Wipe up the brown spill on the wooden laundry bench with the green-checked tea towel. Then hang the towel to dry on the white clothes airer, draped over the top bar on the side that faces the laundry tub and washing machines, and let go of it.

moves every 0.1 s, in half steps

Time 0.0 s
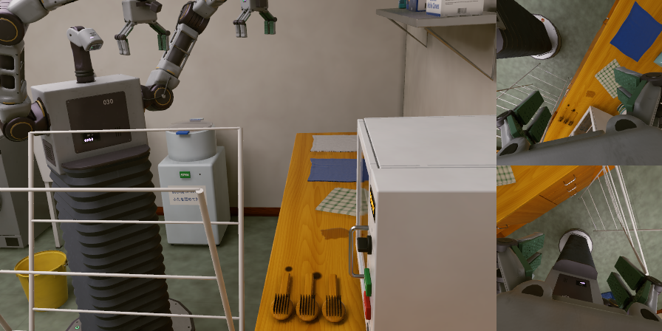C519 R423530606500600501419500441112e327503607 L506528678500600501581500559112e445511747

R496498501 L496496501500500500496
L504522507500504500500
L516564515500508500493
L527594523500512500500e528540540
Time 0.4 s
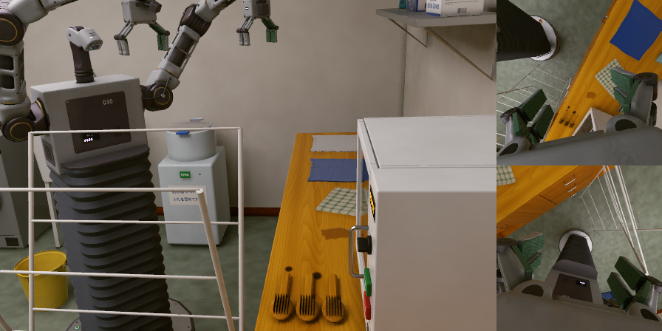C519 R423530606500600501419500441112e327503607 L508536680500600501583500556104e447514750

L530600524500514500495e526542539
L530598524500514500500e527542535
L527596523500514500496e528544533
L525596522501514498500e526546531
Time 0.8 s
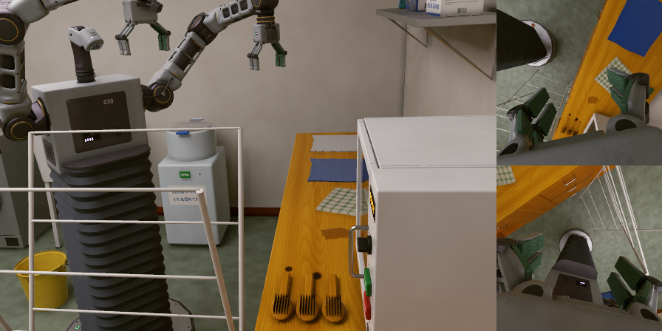C519 R423530606499600501419500441112e327503607 L516558685500600501588500547096e452523758

L527600523501514498495e525548528
L529598523500514500500e524546524
L530598524500514500496e523542520
L530600524501514498500e522540517
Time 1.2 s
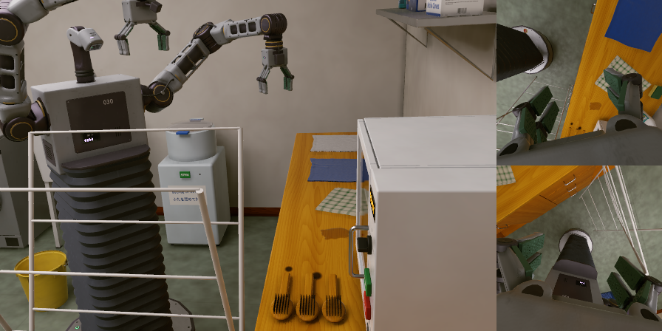C519 R423530606500600501419500441112e327503607 L523579689500600501593500537088e457533764

L529596523501514498495e521538515
L529596523501514498500e520538510
L529598521501514498496e521536506
L533598516500516500500e527536500
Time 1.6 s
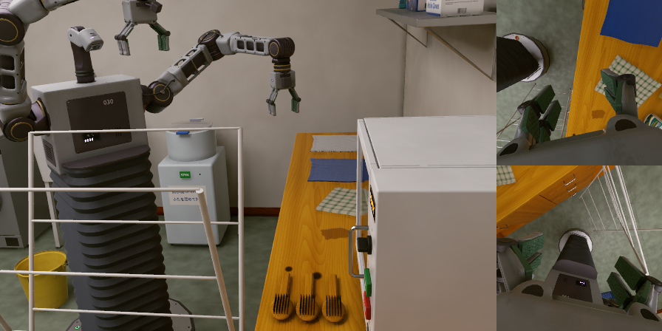C519 R423530606500600501419500441112e327503607 L530601694500600501596500528080e461540767

L538596511500518500496
L542596506501520498500
L546594499499522498496
L550590492499524498500
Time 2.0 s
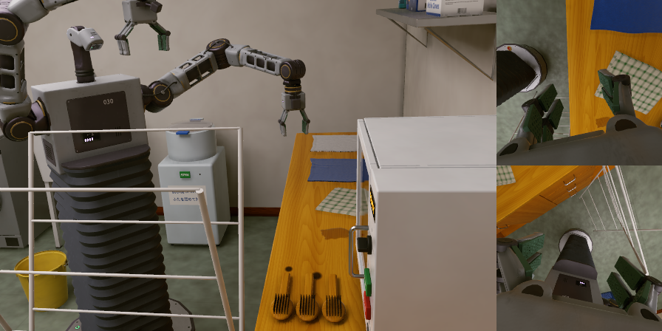C519 R423530606500600501419500441112e327503607 L538619694500600500599500515073e468550765

L555586483501526498496
L547566483501522498500e548574471
L531542486499514498500
L517520491499510498500
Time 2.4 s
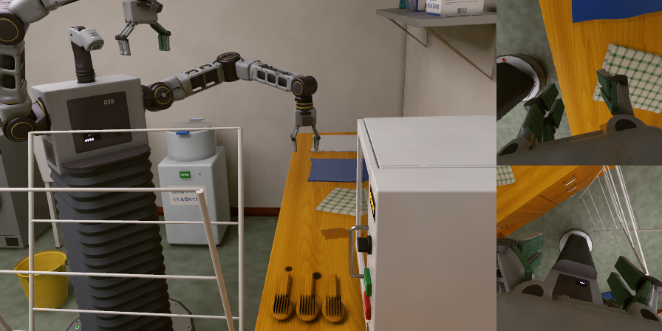C519 R424530606499600501419500441112e326503607 L549634691500600500600500499069e477563761

L513512491499508498500
L513514491501508498500
L515516492501508498500
L514518494500508500500
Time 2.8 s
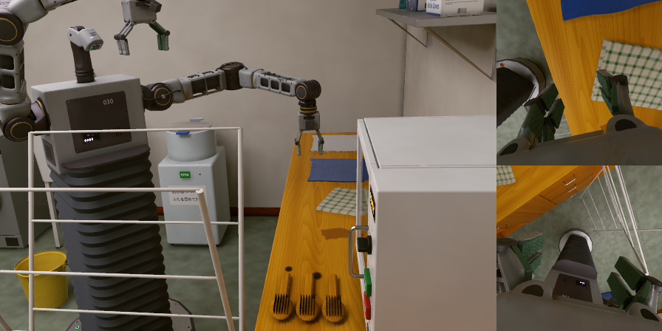C519 R423530606500600501419500441112e326503607 L553638688500600500600500492069e480573759

L514518494500508500497e513612485
L517520493500508500500e512620472
L519522487500512500500e511604462
L518522482501514498500
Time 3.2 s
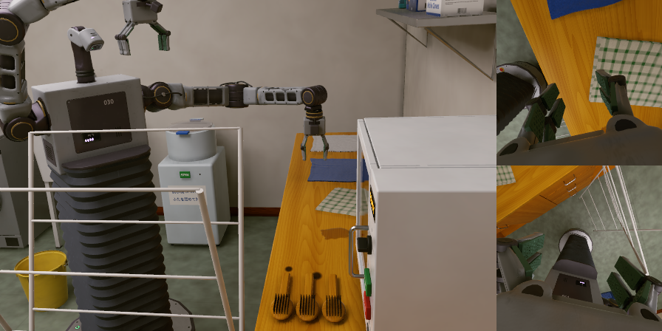C519 R423530606500600501419500441112e327503607 L558643686499600500599501485066e482593754

L518522480501512498500
L520520483501512498500
L529526479501516498500
L542538473501520498497
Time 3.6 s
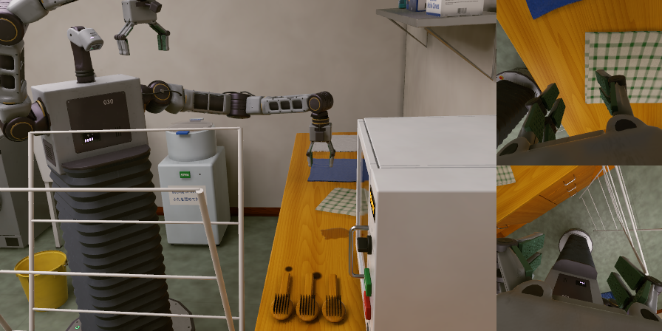C519 R423530606500600501419500441112e326503607 L564649682500600500597500475066e484603746

L550548465501524498495
L553550462501526498500
L553550462501528498500
L546554466499524496500
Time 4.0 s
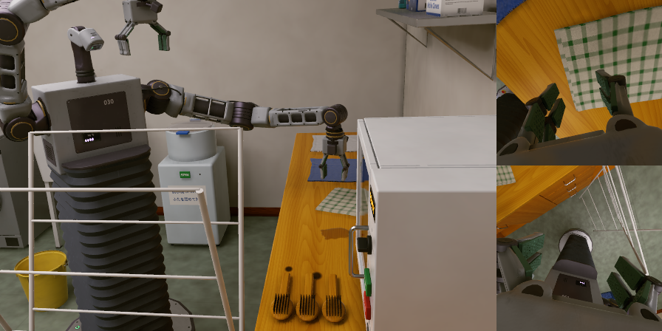C519 R423530606500600500419500441112e326503607 L575660674498600500590502457063e488609727

L535562475499518496500
L521570485501512496500
L508574494
L500560500
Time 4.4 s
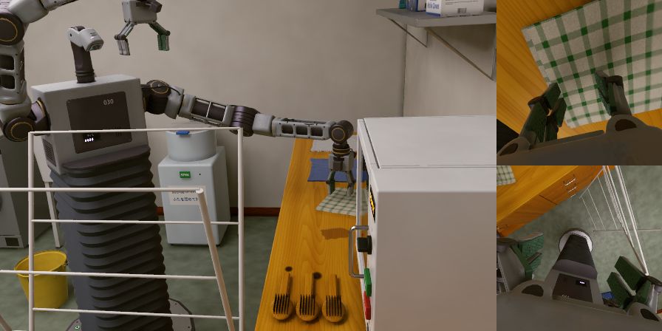C519 R423530606500600501419500441112e326503607 L580675671499600500587501451061e488612714

L496530505
L497504503499500498500
hold
hold
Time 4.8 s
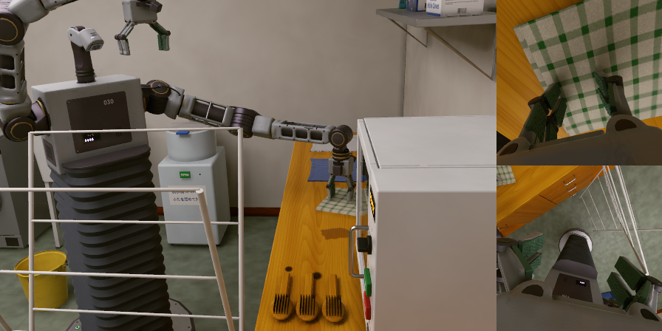C519 R423530606500600501419500441112e326503607 L580678671500600500587500451061e488613714

hold
hold
L493494502
L491490502
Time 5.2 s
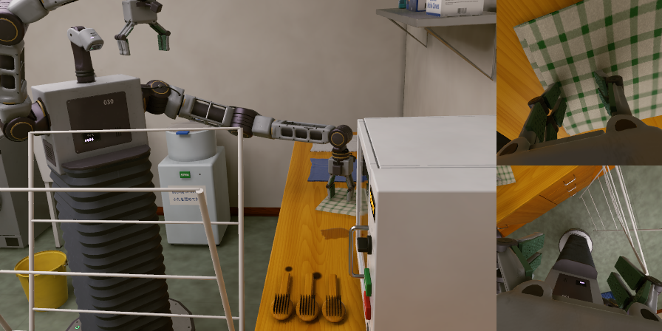C519 R423530606500600501419500441112e326503607 L580678671500600500587500451061e488613714

hold
hold
L495496503
hold
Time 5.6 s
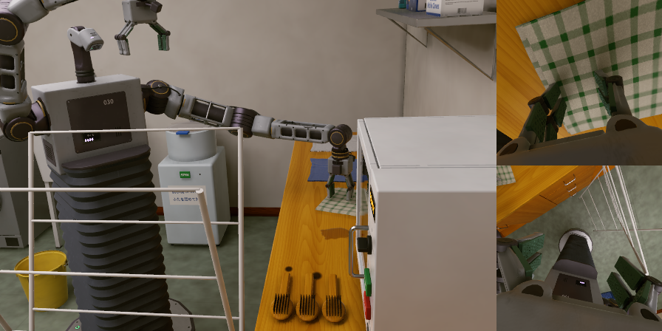C519 R423530606500600501419500441112e326503607 L579677671500600500587500451061e488613715

L496498501
L496502501
L496506501
L495506503
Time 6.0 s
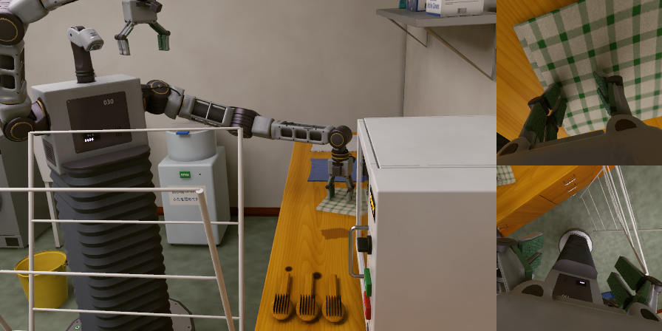C519 R423530606500600501419500441112e326503607 L580679671500600500587500451061e488614714

L496506501
L496508501
L494508500
L494508500500500500497
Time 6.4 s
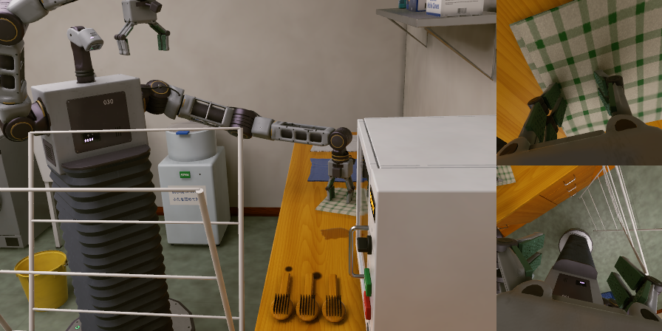C519 R423530606500600501419500441112e326503607 L580680671500600500587500451062e488614714

L496496501
hold
hold
hold
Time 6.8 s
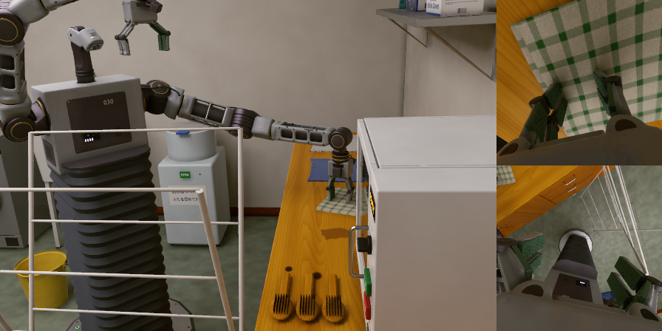C519 R423530606499600501419500441112e327503607 L580680671500600500587500451059e488614713

hold
hold
hold
L496500501500500500490
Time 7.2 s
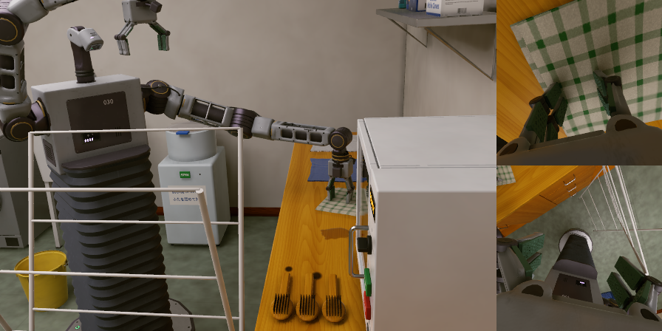C519 R423530606500600501419500441112e326503607 L580680671500600500587500451059e488614713

hold
hold
L496502501499500498496
hold
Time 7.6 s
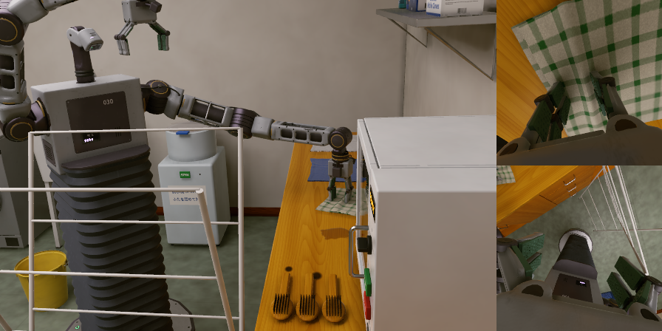C519 R423530606500600501419500441112e327503607 L579680671500600500587500451048e488614713

L496502501
L496502501500500500490
L496502501500500500490
L496504501501500498492
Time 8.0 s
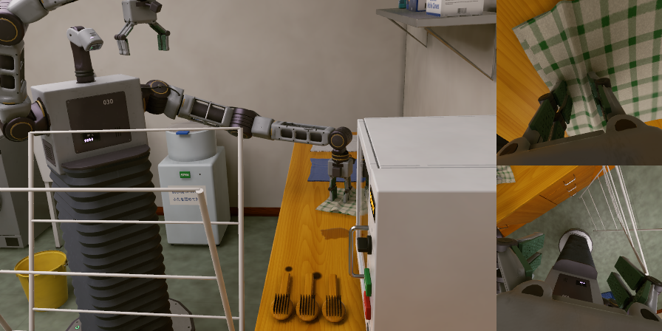C519 R423530606500600501419500441112e327503607 L579680671500600500587500451037e488614713

hold
L496504501500500500490
hold
L496504499498500499495
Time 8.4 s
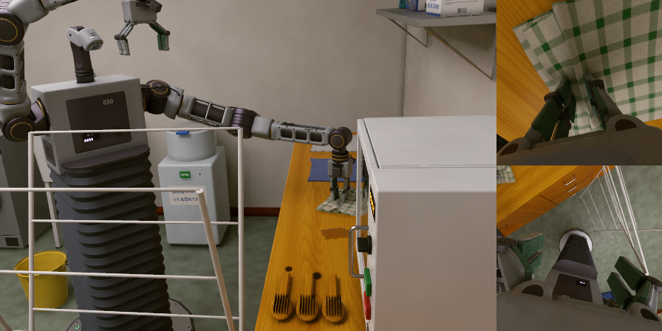C519 R423530606500600501419500441112e327503607 L579680671500600500587501451024e488614713

hold
L496504501501500498490
hold
L496502501500500500495
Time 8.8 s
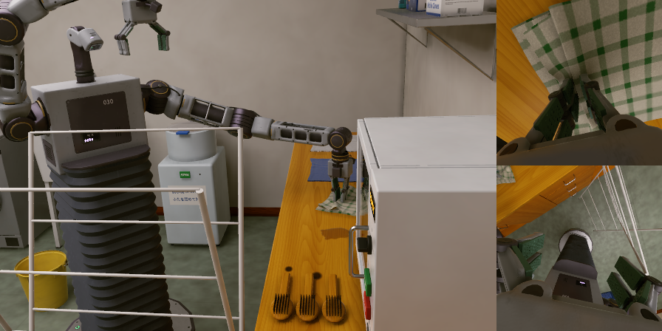C519 R423530606500600501419500441112e327503607 L579680671500600500587500451013e488614713

hold
L496502501500500500494
L495502503500500500494
L493502502500500500495
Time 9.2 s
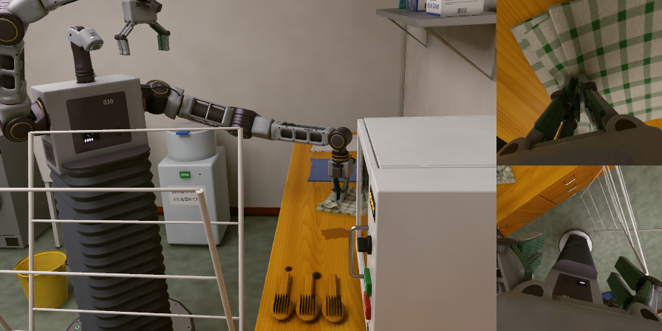C519 R423530606500600501419500441112e327503607 L580680671500600500587500451008e488614713

L493502502500500500495
hold
hold
hold
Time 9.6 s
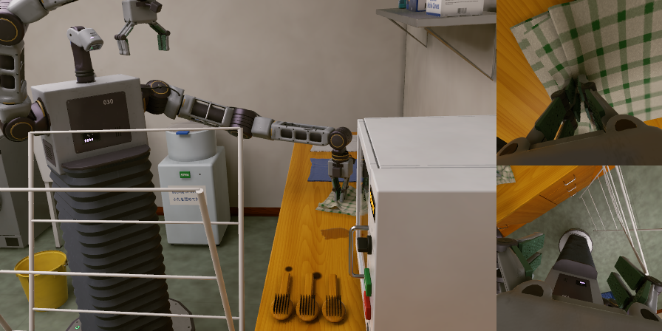C519 R423530606500600501419500441112e327503607 L580680671500600499587499451008e488614714

L492460493501500498500
L489416482497500495500
L488390476495500494500
L486390471493500494500
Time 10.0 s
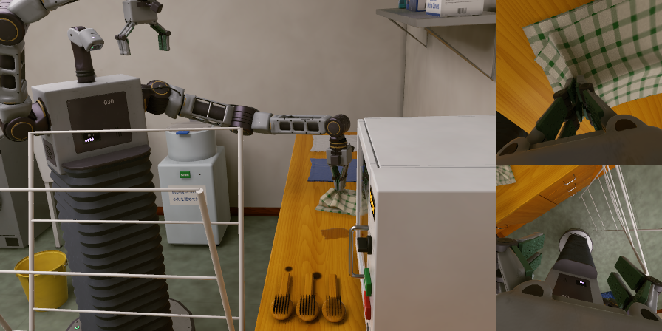C519 R423530606499600501419500441112e326503607 L578664667504600498587495451003e488612719

L481402453493500489500
L476420434490500484500
L471448414485500479500
L467472402482500476500
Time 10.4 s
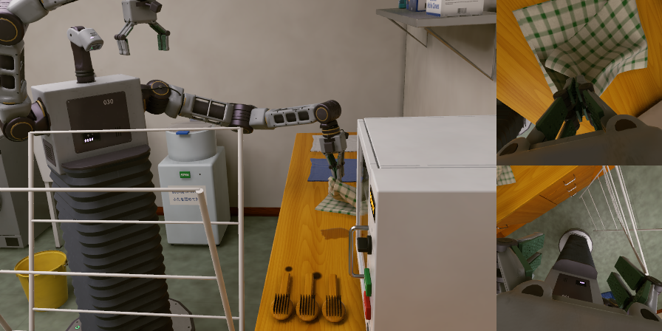C519 R423530606500600501419500441112e326503607 L573651653517598490585480452003e488611723

L464490397482500476500
L464496397482500476500
L464508397482502476500
L466524404483502478500
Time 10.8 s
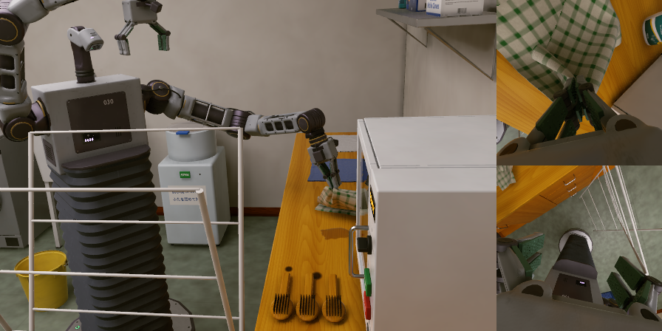C519 R423530606500600501419500441112e326503607 L567652631533592478580460455002e486617722

L471550422488500484500
L477574443492500491500
L482588461
L487592475499500498500
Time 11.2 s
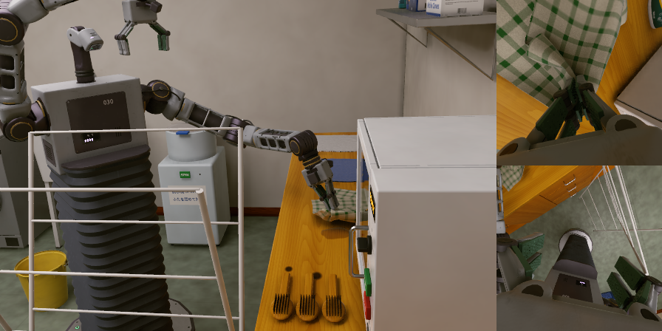C519 R423530606500600501419500441112e327503607 L563665620538589474578454457002e482625717

L491580489
L496564501
L497538503
L497512503
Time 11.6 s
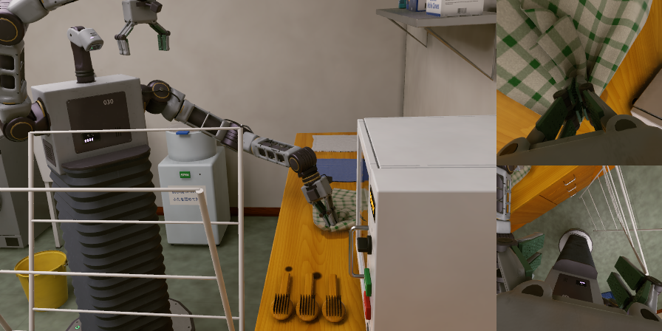C519 R423530606500600501419500441112e326503607 L562679619539588474577453457003e480629715

hold
hold
hold
hold
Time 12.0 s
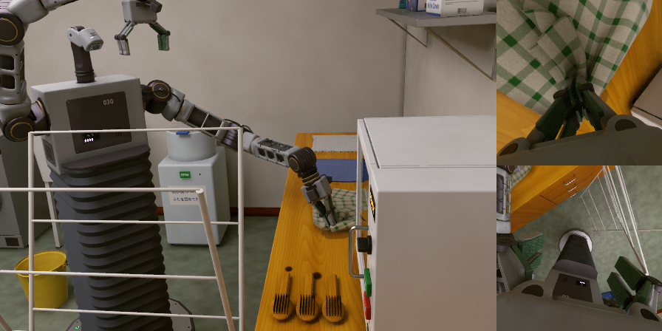C519 R423530606500600501419500441112e327503607 L562679619539588474577453457003e480629716

hold
L498502501
L496508501
L481510492
